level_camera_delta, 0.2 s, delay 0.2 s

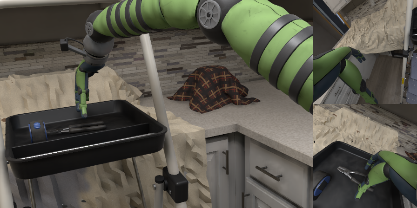R -221 250 951, -16 98 -11, -36 5 93, 53, tips 15 -7 143, 15 89 144, 7 33 81. L -310 144 372, 0 100 0, 92 0 -39, 118, tips 15 27 141, 23 -110 144, 6 -110 144. Camera 1359, -2 25 97, 100 6 0

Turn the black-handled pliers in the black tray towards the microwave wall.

R484508511502505502500t500499500i500500500m500500500 L500500500500500500500
